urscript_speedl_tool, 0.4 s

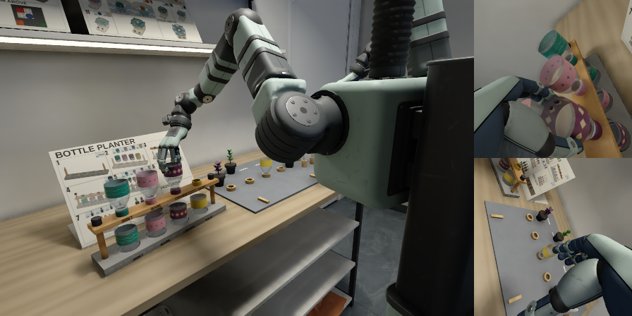R 371 85 903, 0 100 1, -96 0 28, 81, tips 13 -10 103, 18 89 104, 3 90 105, -11 90 102. L -206 215 690, 0 100 0, 35 0 94, 52, tips 13 -5 105, 20 -69 106, 5 -71 105, -8 -34 56. Base. Camera 1218, -2 28 96, 100 5 0

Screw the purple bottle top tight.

speedl(in_tool([0.000, -0.002, 0.000, 0.00, 0.00, 0.00]), a=5) # right
rq_move(0) # right
set_thumb([0.000, 0.000, 0.000]) # right
set_index([0.000, 0.000, 0.000]) # right
set_middle([0.000, 0.000, 0.000]) # right
set_ring([0.000, 0.000, 0.000]) # right
speedl(in_tool([-0.003, 0.001, 0.001, 0.01, -0.01, 1.96]), a=5) # left
rq_move(147) # left
set_thumb([0.001, -0.047, -0.005]) # left
set_index([0.000, 0.010, -0.002]) # left
set_middle([0.000, 0.022, -0.002]) # left
set_ring([0.000, -0.001, -0.007]) # left
set_base([0.000, 0.000, 0.000])
